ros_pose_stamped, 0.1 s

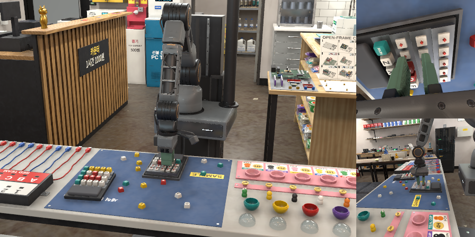R 408 26 44, 0 -1 -100, 100 8 0, 21. Base. Camera 1700 434 651, -91 -26 -31, -28 96 0
pose: {position: {x: 0.4079, y: 0.0263, z: 0.0444}, orientation: {x: 0.677, y: 0.736, z: -0.005, w: 0.003}}
gripper: {position: 0.0208}
base: {forward: 0.0000, left: 0.0000, turn_left: 0.000}

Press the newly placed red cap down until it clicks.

pose: {position: {x: 0.4087, y: 0.0258, z: 0.0528}, orientation: {x: 0.675, y: 0.738, z: 0.000, w: 0.002}}
gripper: {position: 0.0202}
base: {forward: 0.0003, left: 0.0000, turn_left: 0.000}
